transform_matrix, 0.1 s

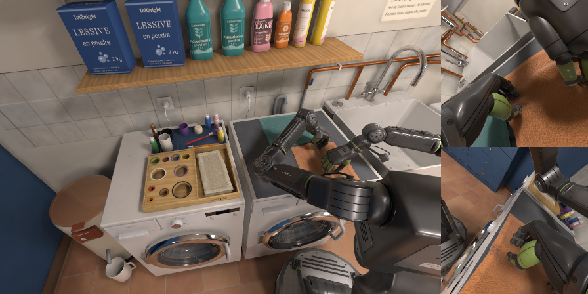R 347 137 35, 0 1 -100, -40 92 1, 20, tips 15 30 124, 21 64 125, 4 65 125, -13 65 122, -28 66 109. L 496 189 30, 0 0 -100, -38 92 0, 16, tips 15 -31 124, 21 -62 125, 4 -63 125, -12 -59 121, -28 -63 110. Base. Camera -304 457 788, 67 19 -72, 23 -97 -5
right matrix: -0.918 -0.397 -0.001 0.347 -0.397 0.918 0.007 0.137 -0.001 0.007 -1.000 0.035; gripper: 0.020; thumb: 0.015 0.030 0.124; index: 0.021 0.064 0.125; middle: 0.004 0.065 0.125; ring: -0.013 0.065 0.122; little: -0.028 0.066 0.109
left matrix: -0.923 -0.384 -0.003 0.496 -0.384 0.923 0.000 0.189 0.003 0.001 -1.000 0.030; gripper: 0.016; thumb: 0.015 -0.031 0.124; index: 0.021 -0.062 0.125; middle: 0.004 -0.063 0.125; ring: -0.012 -0.059 0.121; little: -0.028 -0.063 0.110
base: 0.000 0.000 0.000

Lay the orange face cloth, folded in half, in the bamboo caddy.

right matrix: -0.918 -0.396 -0.001 0.347 -0.396 0.918 0.006 0.137 -0.001 0.006 -1.000 0.038; gripper: 0.029; thumb: 0.015 0.025 0.124; index: 0.021 0.069 0.125; middle: 0.004 0.069 0.125; ring: -0.013 0.070 0.122; little: -0.027 0.072 0.109
left matrix: -0.923 -0.384 -0.003 0.497 -0.384 0.923 0.000 0.189 0.002 0.001 -1.000 0.030; gripper: 0.027; thumb: 0.015 -0.026 0.124; index: 0.021 -0.067 0.125; middle: 0.004 -0.068 0.125; ring: -0.013 -0.067 0.122; little: -0.027 -0.069 0.110
